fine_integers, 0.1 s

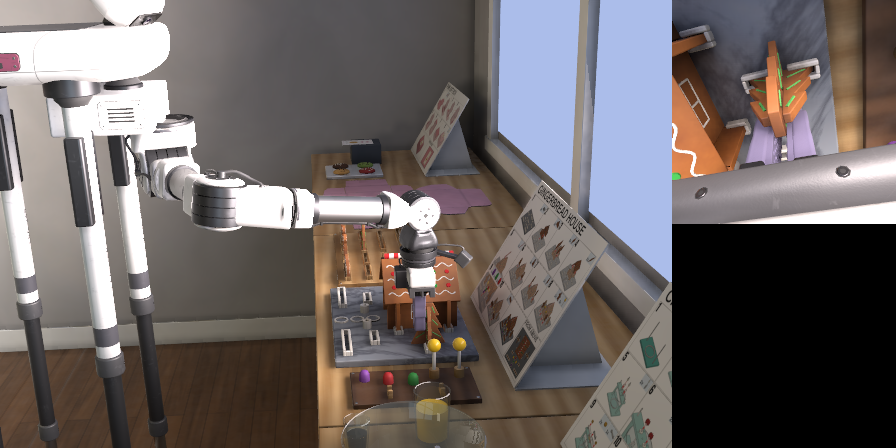R 743 -254 864, 0 1 -100, 2 -100 -1, 7. Base. Camera 589 -1731 1529, 0 95 -30, 100 -1 -4
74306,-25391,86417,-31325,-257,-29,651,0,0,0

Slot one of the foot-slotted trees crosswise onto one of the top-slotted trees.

74303,-25390,86017,-31333,-262,-69,2151,-2,8,0
